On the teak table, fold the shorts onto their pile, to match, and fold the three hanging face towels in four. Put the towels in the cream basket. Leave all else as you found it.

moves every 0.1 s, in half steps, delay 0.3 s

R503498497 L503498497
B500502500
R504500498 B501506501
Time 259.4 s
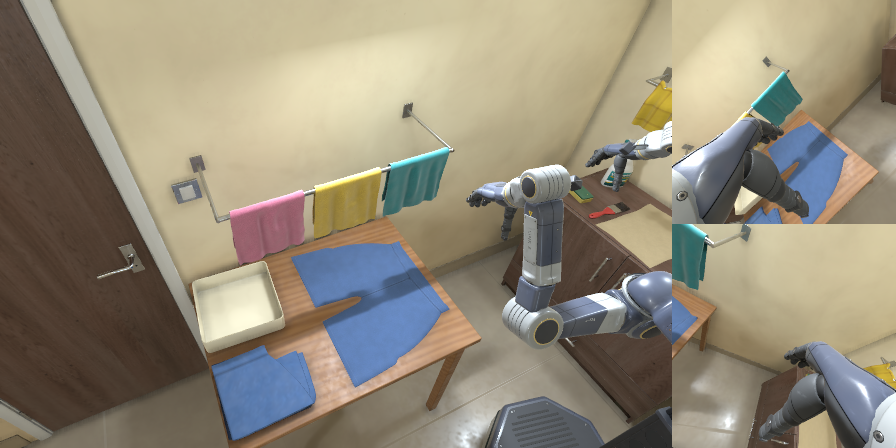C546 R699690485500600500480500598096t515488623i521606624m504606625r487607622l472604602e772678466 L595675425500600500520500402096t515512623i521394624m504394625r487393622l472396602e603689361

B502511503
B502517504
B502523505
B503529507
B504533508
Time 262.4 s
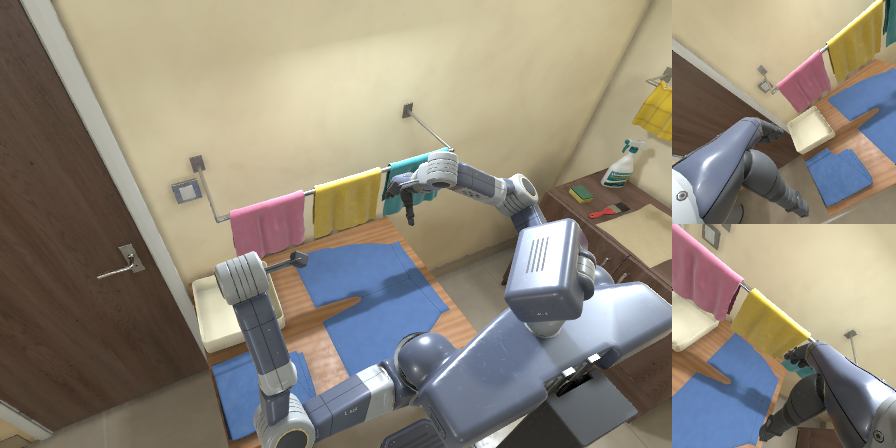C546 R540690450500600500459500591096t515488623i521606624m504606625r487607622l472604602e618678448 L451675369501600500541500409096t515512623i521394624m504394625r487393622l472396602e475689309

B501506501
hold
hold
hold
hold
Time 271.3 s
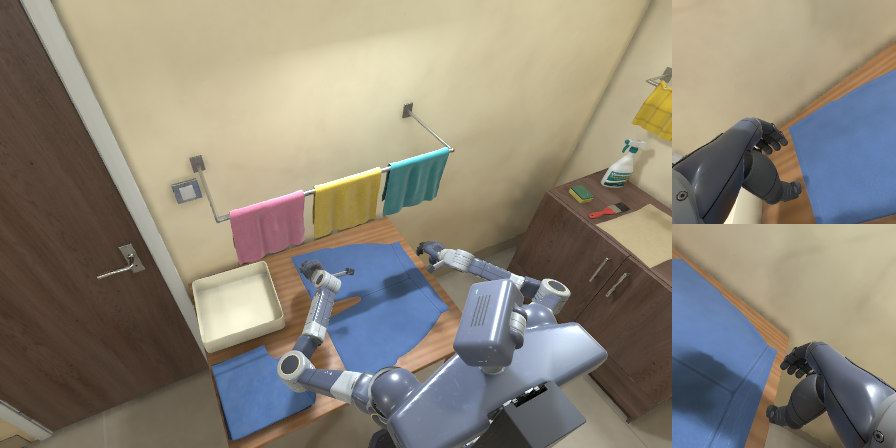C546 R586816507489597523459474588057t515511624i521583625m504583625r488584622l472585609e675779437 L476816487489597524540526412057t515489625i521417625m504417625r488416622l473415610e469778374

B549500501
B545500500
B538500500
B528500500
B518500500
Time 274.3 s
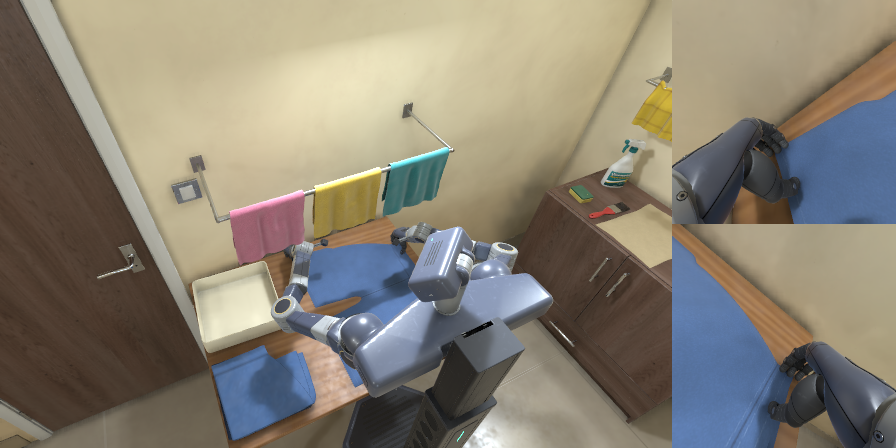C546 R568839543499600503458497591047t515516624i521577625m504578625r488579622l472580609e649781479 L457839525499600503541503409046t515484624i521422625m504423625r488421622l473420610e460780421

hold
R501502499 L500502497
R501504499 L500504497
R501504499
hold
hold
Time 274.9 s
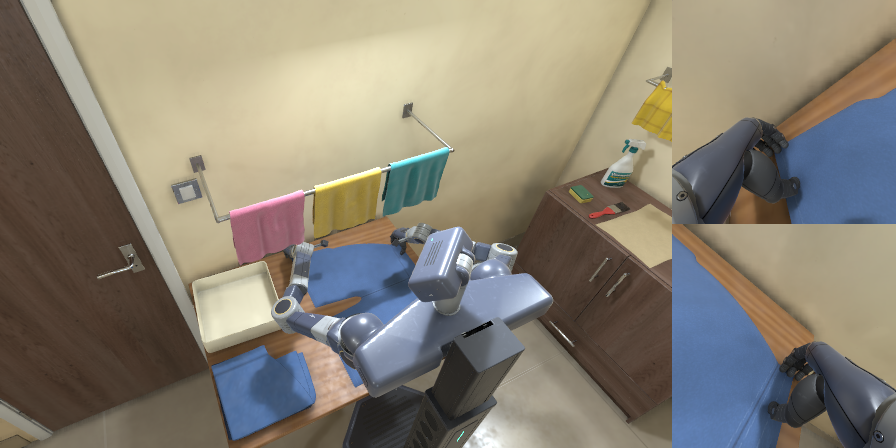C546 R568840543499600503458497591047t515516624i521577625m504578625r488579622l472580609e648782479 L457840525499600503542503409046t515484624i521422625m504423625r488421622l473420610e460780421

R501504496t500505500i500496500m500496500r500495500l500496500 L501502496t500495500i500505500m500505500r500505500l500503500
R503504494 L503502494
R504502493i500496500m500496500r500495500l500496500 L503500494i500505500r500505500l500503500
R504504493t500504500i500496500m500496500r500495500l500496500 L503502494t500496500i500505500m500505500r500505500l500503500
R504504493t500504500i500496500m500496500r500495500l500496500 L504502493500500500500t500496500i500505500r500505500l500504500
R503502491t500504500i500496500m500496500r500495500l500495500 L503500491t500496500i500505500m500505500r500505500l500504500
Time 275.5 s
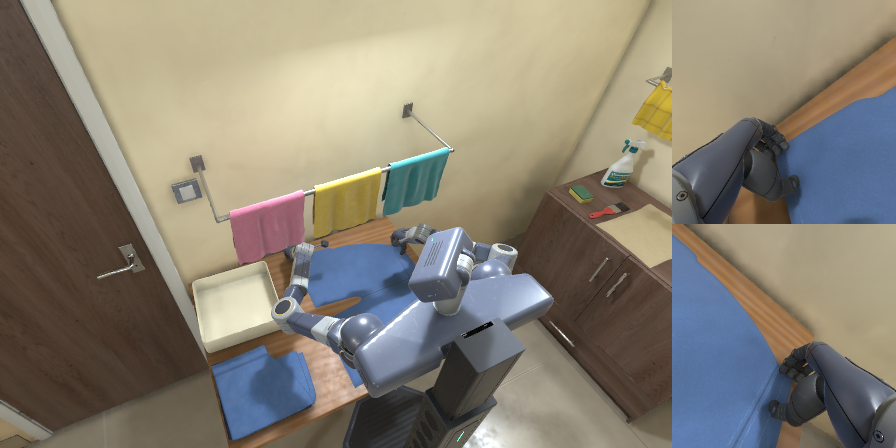C546 R568840542499600503458497591041t515518624i521574625m504575625r488574622l472577609e649782479 L458840524499600503542503409039t515480624i521427625m504427625r488426622l472422610e460781421

R503504491t500504500i500496500m500496500r500495500l500495500 L503502491t500496500i500505500m500505500r500505500l500504500
R503504491t500504500i500496500m500496500r500494500l500495500 L503502491t500496500i500505500m500505500r500505500l500504500
R504502493i500496500m500496500r500494500l500495500 L503500491t500496500i500505500m500505500r500505500l500505500
R504502493t500503500i500496500m500496500r500494500l500494500 L503500494t499496500i500505500m500505500r500505500l500505500
R503504491t500503500i500496500m500496500r500494500l500494500e503498500 L503502494t499496500i500505500m500505500r500505500l500505500
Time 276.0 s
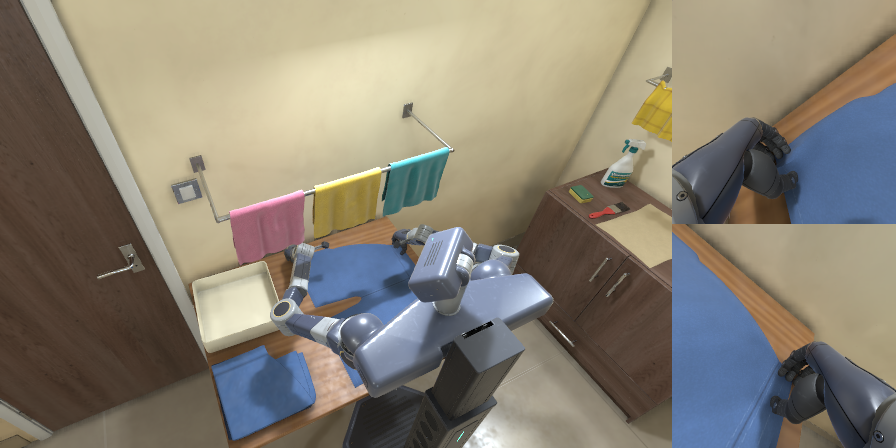C546 R569840541499600503458497591030t515524624i521569625m504569625r488567622l472570609e650782478 L458840523499600503542503409026t515475624i521434625m504434625r488433622l472428610e459781419

R503504491t500503500i500496500m500496500r500494500l501494500 L503500491t499496500i500506500m500505500r500505500l500506500
R503502491t500503500i500495500m500495500r500494500l501494500 L503500491t500496500i500506500m500505500r500505500l500506500
R503502491t500503501i500495500m500495500r500494500l500494500 L504502493t500496500i500506500m500505500r500505500l500506500
R503502491t500503501i500495500m500495500r500494500l500494500 L504500493t500496500i500507500m500505500r500505500l500506500
R503502491t500503501i500494500m500495500r500494500l500494500 L503500491t500495500i500507499m500505500r500506500l501506500
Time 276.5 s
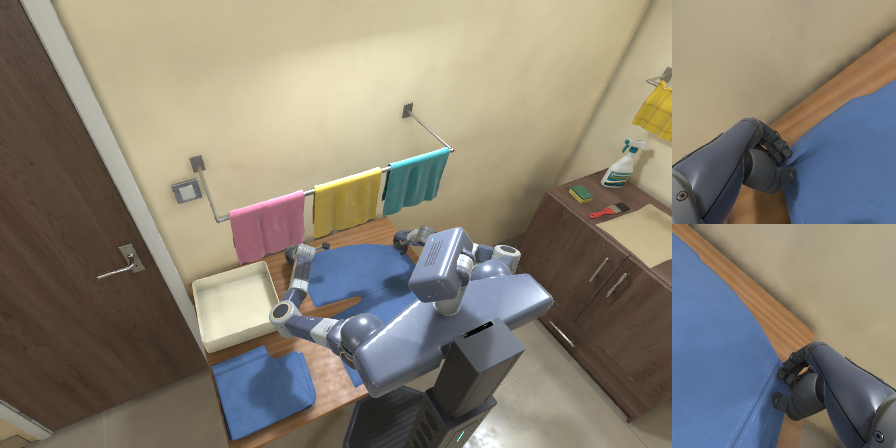C546 R569840539499600503458497591018t515530624i521563625m504563625r488557622l472561609e651782477 L459840521499600503542503409012t515469624i521442626m504442625r488441622l472437610e458782418

R503504494t500505500i500494500m500495500r500495499l500494500 Lt500495500i500508498m500506500r500506500l501506500
Rt500505500i500493500m500495500l500495500 Lt499493500i500507498m500506499r500506500l500506500
Rt500506500i500492499m500494500 Lt499497499m500507499l500506499
Rt500507499i500491498m500494499r500499500 Lt501482494i499510496m500507497
Rt500508499i500495498m500493499 Lt503468486i497518492m501511494
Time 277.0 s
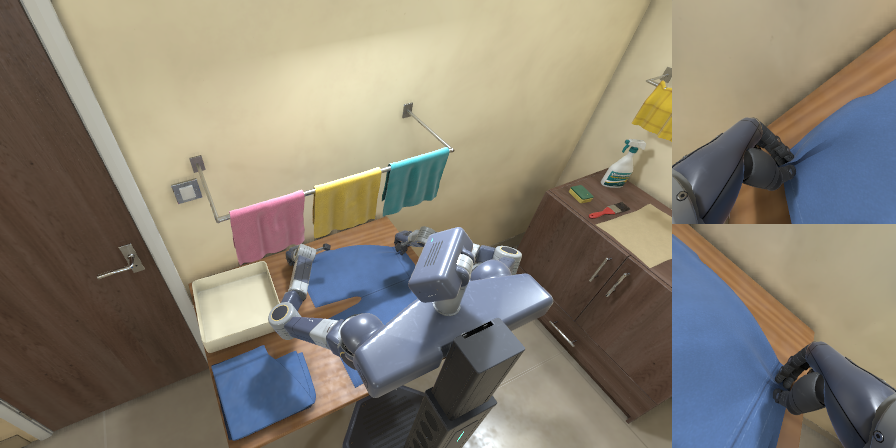C546 R570840538499600503458497591006t515535625i521557626m504556626r487548622l472551610e652782476 L460840520499600503542503409003t516466625i521448626m504447627r488450622l472446610e458782417

Rt500505499i499495499m500497499 Lt505458478i497523488m501513492
Rt502519494i498488496m500494497
R503506497t504532485i498480492m501491494
Rt506541478i498475488m501488493 Lt504460479
hold
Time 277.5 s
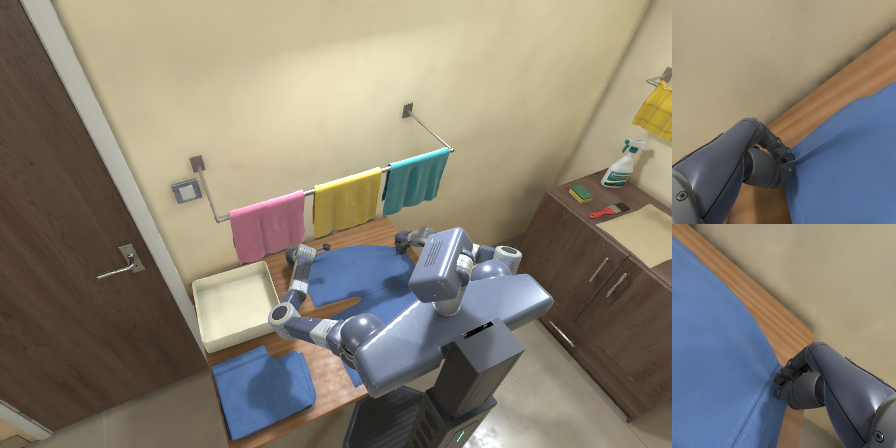C546 R570839538499600503458497591001t514538626i521554627m504552627r487547621l472549610e652782476 L460840520499600503542503409000t516464625i522450626m507449626r488453622l472451609e458782417

hold
Ri498475488
hold
R501500499 L501500499
R501494499500500500500m502490495 L500492497
R503484497503500503500 L501480496503500503500
R504472496506500503500 L503468491506500503500
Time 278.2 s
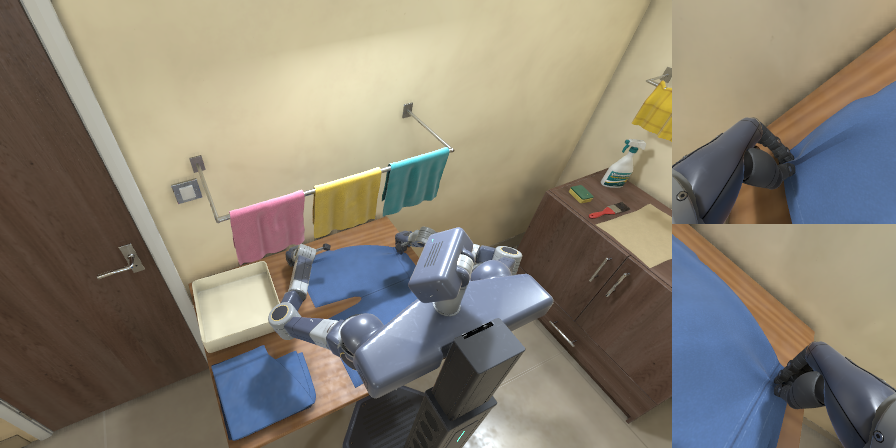C546 R570840538499600503458497591000t515541625i521553626m503550625r487547621l472549610e652783476 L460840520499600503542503409000t516464625i521450626m509449626r488453622l472451609e458782417

R504466493509500503500 L507462487509500503500
R503466491510500504500 L505460486510500504500e485492483
R504470490511500505500 L507462484511500505500e485492481
R504472490511500505500 L507464484511500505500
R504480490509500505500 L507474484510500504500
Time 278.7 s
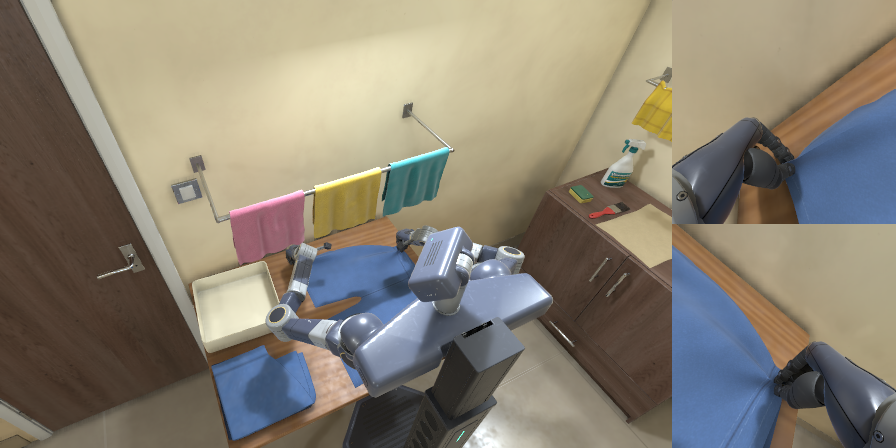C546 R570835537497600507458493591000t515541625i522553627m503549625r487547621l472549610e654782475 L460834519497600507542507409000t516464625i521449626m509449626r488453622l472451609e456782414

R503486494507500504500 L505482489506500503500
R501494496e503496500
Re500494506 L500496497
hold
hold
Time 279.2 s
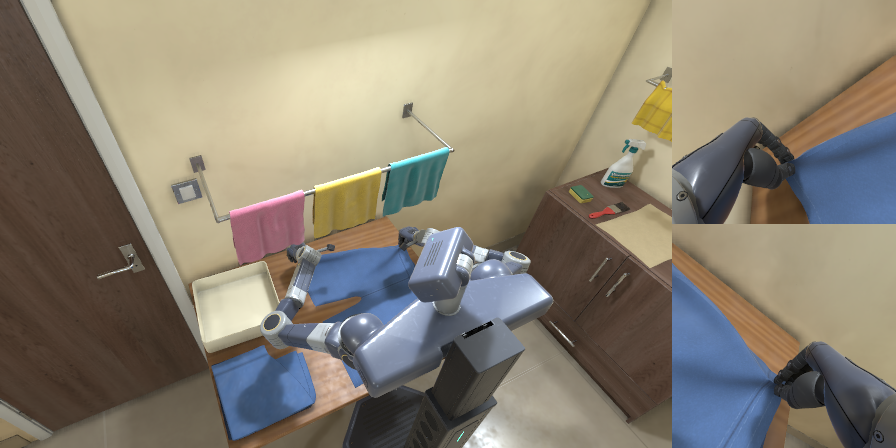C546 R571828536493599515459483590000t515541625i522553627m503549625r487547621l472549610e657783471 L462826516493599515541517410000t516464625i521449626m509449626r488453622l472451609e452782408

hold
R501498499
R501498499
R503496497 L503496494503500500500
R503494494503500500500 L504492490504500501500
R504492490506500503500 L507484481506500503500
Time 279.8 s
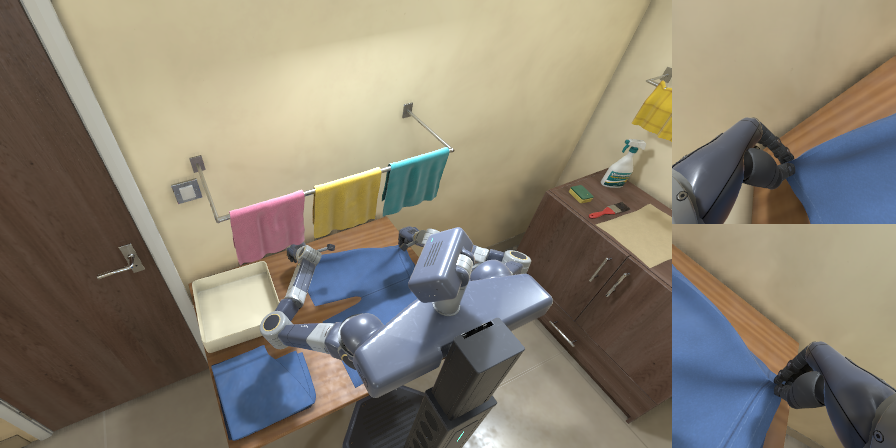C546 R571828536493598516459483589000t515541625i522553627m503549625r487547621l472549610e658783471 L462826516493599515541517410000t516464625i521449626m509449626r488453622l472451609e452782408

R505488486509500505500 L512474473507500504500
R509482481511500505500 L517466464511500505500
R509478479514500505500 L521460457513500507500e490508461
R511478477514500505500 L520458453516500507500e490506458
R511478474514500508500 L521456451516500507500
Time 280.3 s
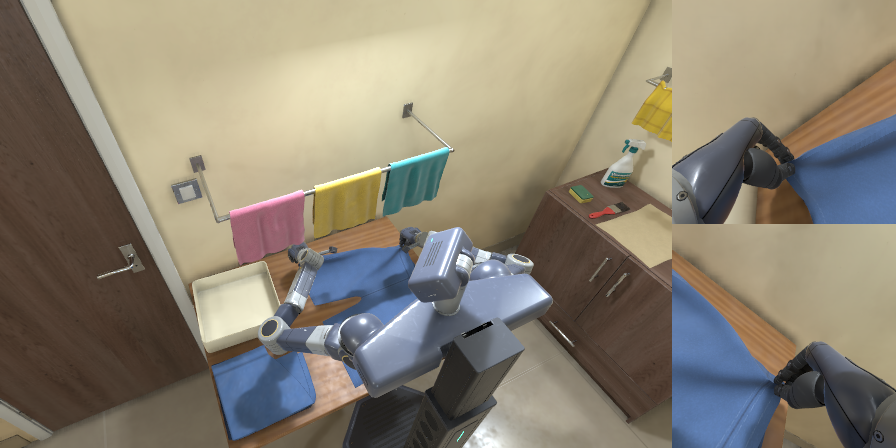C546 R572826534490597521459477588000t515541625i522553627m503549625r487547621l472549610e660784468 L464821512491597521541523412000t516464625i521449626m509449626r488453622l472451609e451783404

R511478474514500508500 L523456453513500507500
R511478477516500507500 L523456453513500507500
R511478477516500507500 L520458453514500508500
R511478477513500507500 L520458453516500507500e499508463
R508480480511500505500 L520462458511500505500
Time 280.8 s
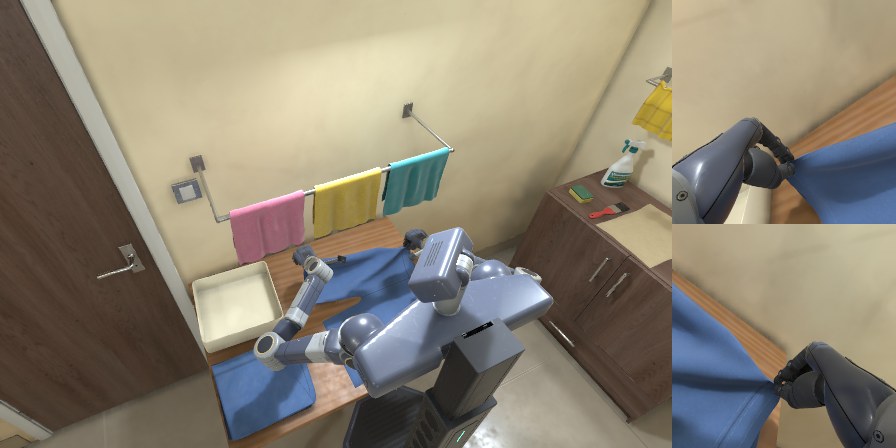C546 R574820528484593534461463584000t515541625i522553627m503550625r488547621l472549610e664790457 L469810500484593534539537416000t516464625i521449626m509449626r488453622l472451609e449786393

R508484483510500504500 L515468467510500504500
R505490489507500504500 L511480477507500504500
R503494491506500503500 L507486484
Rt505538479 L503492491501500501500
hold
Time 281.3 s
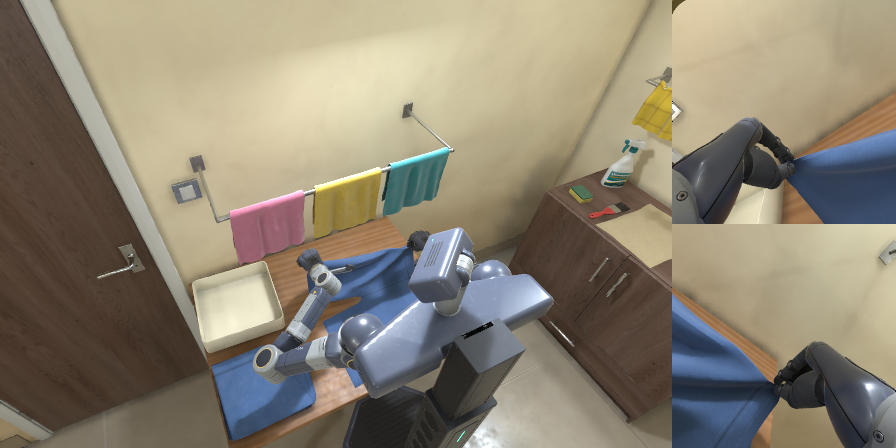C546 R577815524480587544464452580000t515541625i522553627m503550625r488547621l472549610e666795446 L474800490480587545537549421000t516464625i521449626m509449626r488453622l472451609e449789384

hold
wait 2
R501498499
R500498500 L500498500 B499500500
R500498503 L500498503 B497500500
R499498504 L499498504 B496500500
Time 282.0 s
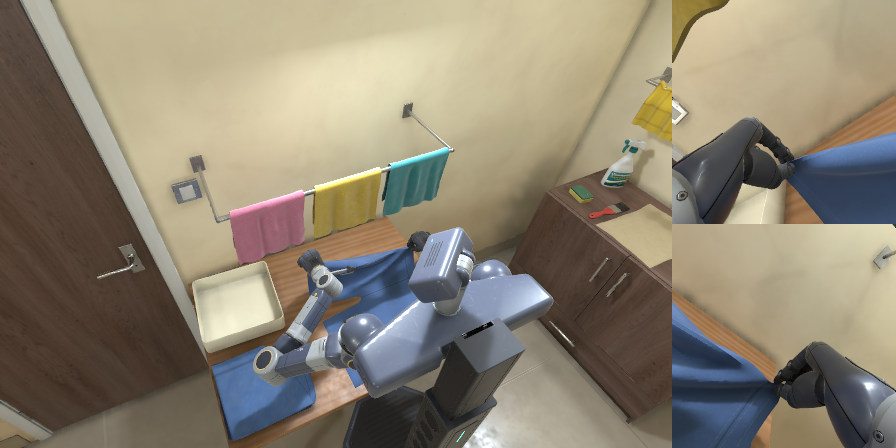C546 R577815523479587546464450579000t515542625i522554627m503550625r488547621l472549610e666796443 L474799488479586546536550422000t516464625i521449626m509449626r488453622l472451609e449789383

R497498506 L496498504 B496500500
R496498507 L496498507 B495500500
R496500510 L496500510 B494500500
R496500510 L495498511 B493500500
R495498511 L495498511 B492500500
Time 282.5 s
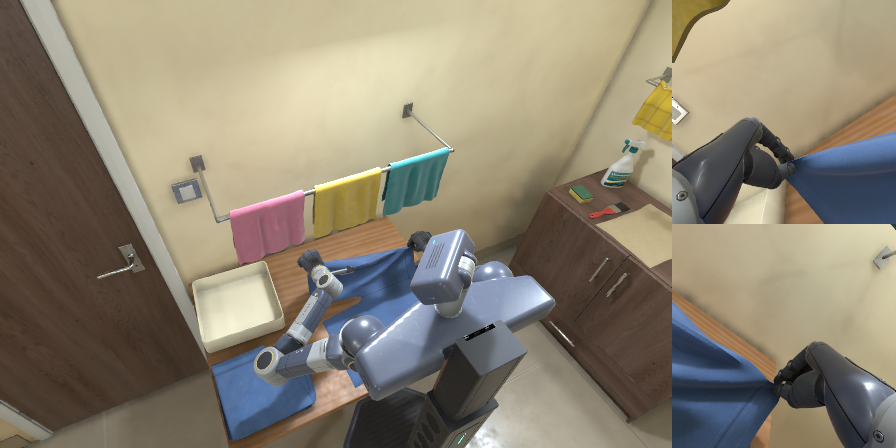C546 R577814523479587546464450579000t515542625i522554627m503550625r487547621l472549610e667796444 L474798488479586546536550422000t516464625i521449626m509449626r488453622l472451609e450789382

R493498513 L493498513 B491500500
R493498516e495492523 L492498514e496490510 B491500500
R492498517 L492498517 B490500500
R491498519 L492500517 B489500500
R491498519 L491498519 B488500500
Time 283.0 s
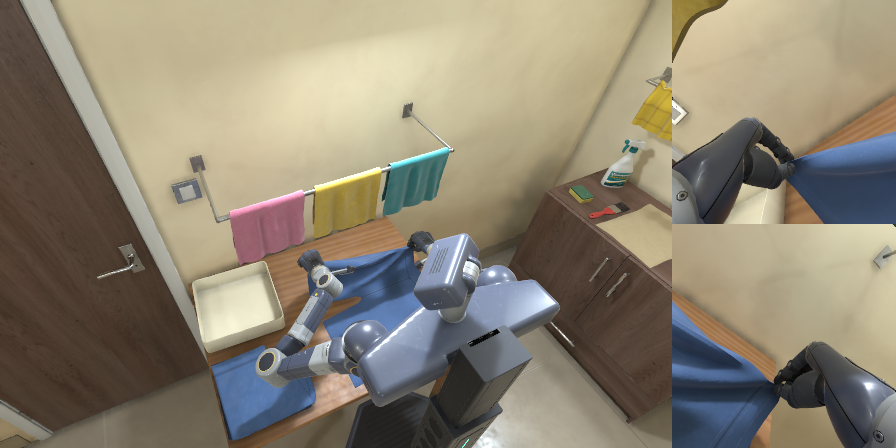C546 R577815523479587545464450579000t515542625i522554627m503550625r488547621l472549610e667796443 L474799488479586546536550422000t516464625i521449626m509449626r488453622l472451609e452788381

R492498520 L491496519 B488500500
R491498521 L489498520 B487500500
R489498523 L489498523 B486500500
R488498524 L488498524 B486500500
R488498524 L488498524e498490517 B485500500
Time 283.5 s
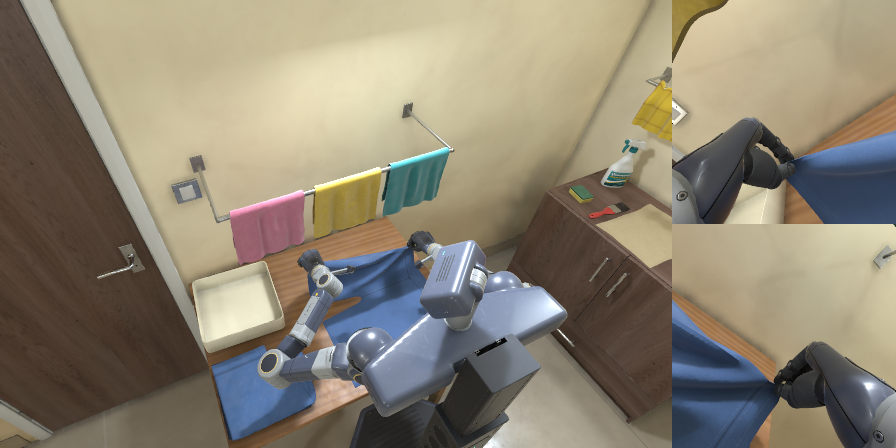C546 R577815524479587546464450579000t515542625i522554627m503550625r487547621l472549610e667795444 L474799489479586545536550422000t516464625i521449626m509449626r488453622l472451609e454787379

R488498524 L488498524e496488516 B485500501
R488498524 L488498524e499490518 B484500500
R487498526 L487498526e501492520 B484500500
R487498529 L488498527e502492521 B483500500
R487498529 L487498529e502492521 B483500500
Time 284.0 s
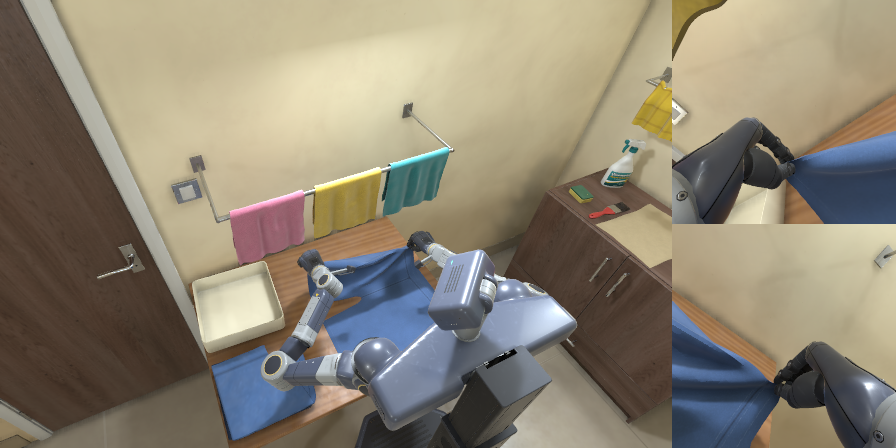C546 R576814524479587545464450579000t515542625i522554627m503550625r487547621l472549610e667794443 L474799488479586545536550422000t516464625i521449626m509449626r488453622l472451609e457784376

R487498529 L487498529e502492521 B483500500
R487498529 L485498527e502490521 B483500500
R487498529 L487498529 B483500500
R487498529 L487498529 B483500500
R487498529 L487496529 B483500501
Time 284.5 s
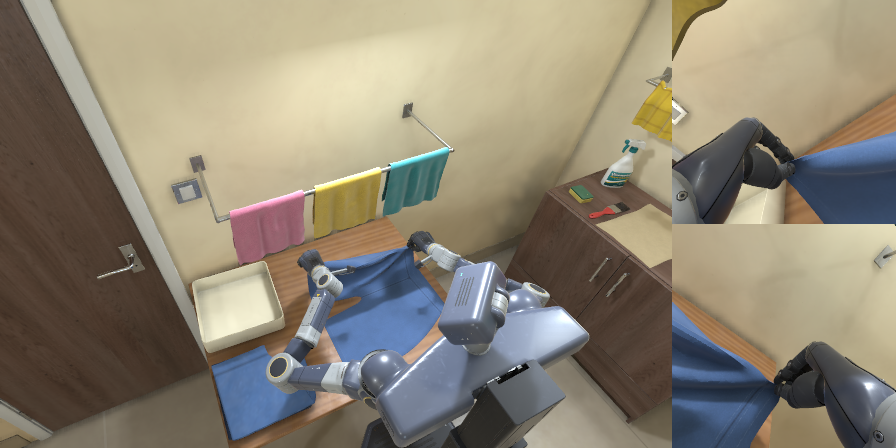C546 R576815524479587545464450579000t515542625i522554627m503550625r488547621l472549610e666792442 L474799488479586546536550422000t516464625i521449626m509449626r488453622l472451609e461782374

R487498529 L484496529 B483500501
R487496529e481484526 L485498527 B483500500
R487498529 L487500529 B483500500
R488498527 L487498529 B483500500
R487498526 L487496526 B483500500
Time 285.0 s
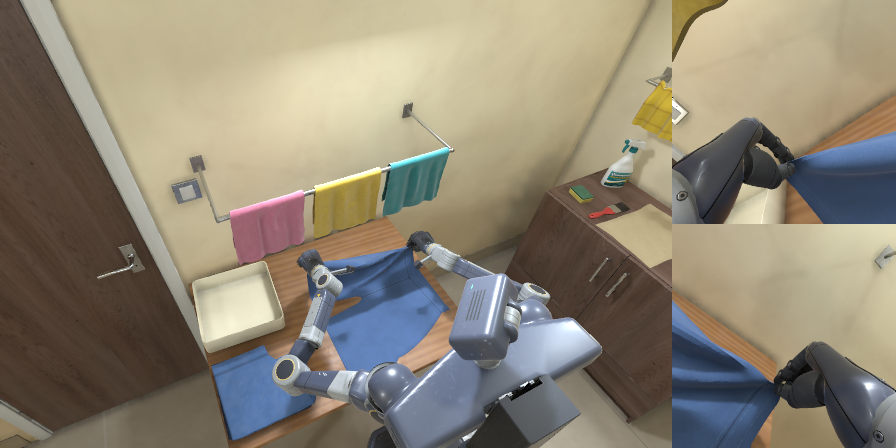C546 R576815524479587545464450579000t515542625i522554627m503550625r487547621l472549610e665790440 L474799488479587545537550422000t516464625i521449626m509449626r488453622l472451609e466779371

R487496526 L487496526e506486522 B484500500
R487496526 L488498524e506484522 B484500500
R488498527 L487498526 B484500500
R488500524 L488498524 B485500500
R489498523 L489498523 B486500500
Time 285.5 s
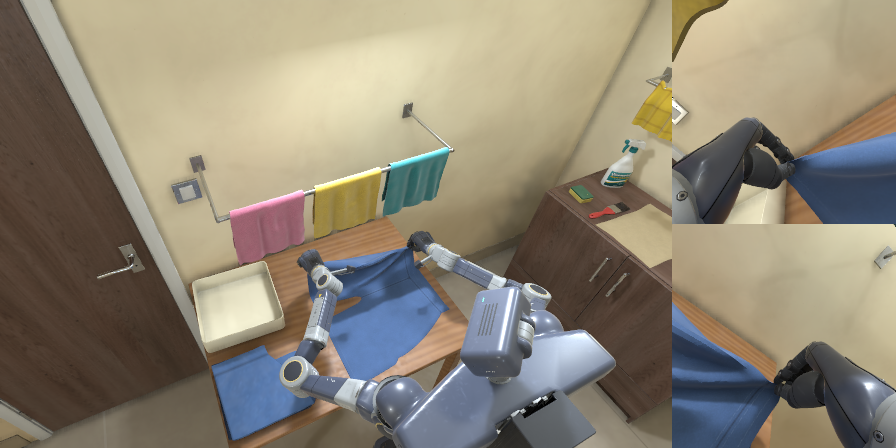C546 R576814523479587546464450579000t515542625i522554627m503550625r488547621l472549610e664786437 L474799488479586545536550422000t516464625i521449626m509449626r488453622l472451609e472777369

R489498523 L489498523 B486500500
R489498523 L488498522 B486500500
R489496520 L491496519 B487500500
R492496517 L492496517 B488500500
R492498517 L491498519 B489500500
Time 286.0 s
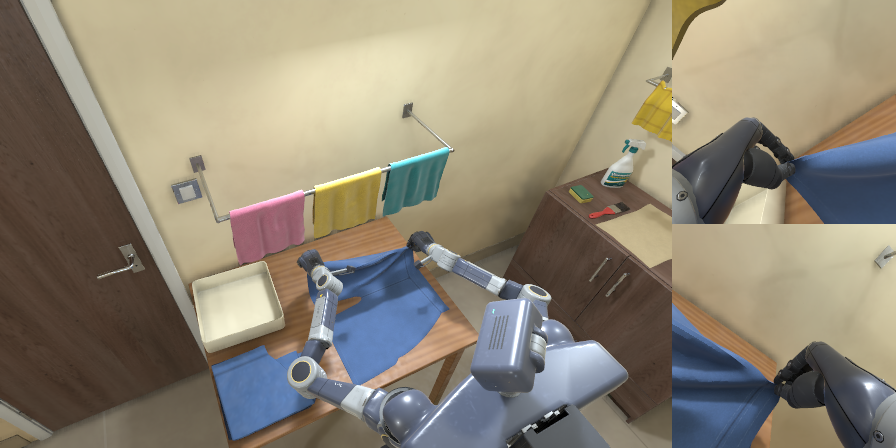C546 R576815524479587545464450579000t515542625i522554627m503550625r488547621l472549610e661784434 L474799488479587545536550422000t516464625i521449626m509449626r488453622l472451609e477774367

R492498517e483484515 L492500517 B490500500
R493498516 L492498514 B490500500
R493498513 L493496513 B491500500
R495498511 L495496511 B492500500
R495498511 L495498509 B493500500
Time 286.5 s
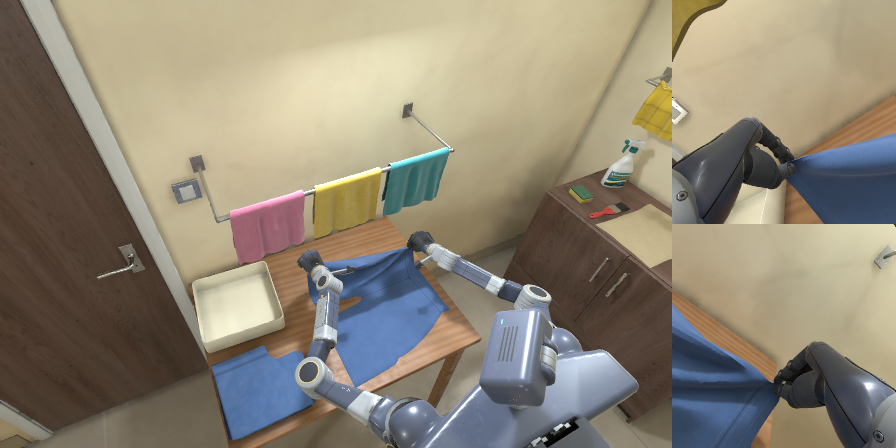C546 R576815524479587546464450579000t515542625i522554627m503550625r487547621l472549610e660781431 L474799488479587545536550422000t516464625i521449626m509449626r488453622l472451609e483772366

R495498509 L495500509e507490513 B494500500
R496496507 L496498507e506488511 B495500500
R497498506 L496498504 B495500500
R497498503 L497498503 B496500500
R499496501 L499496501 B497500500
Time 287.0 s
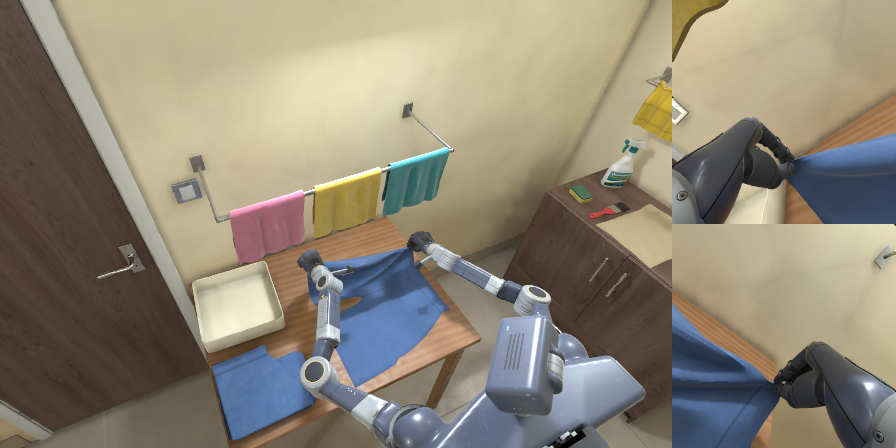C546 R576815523479587546464450579000t515542625i522554627m503550625r488547621l472549610e658779430 L474799488479586545536550422000t516464625i521449626m509449626r488453622l472451609e486771365

hold
R500500500
hold
L500500497
hold
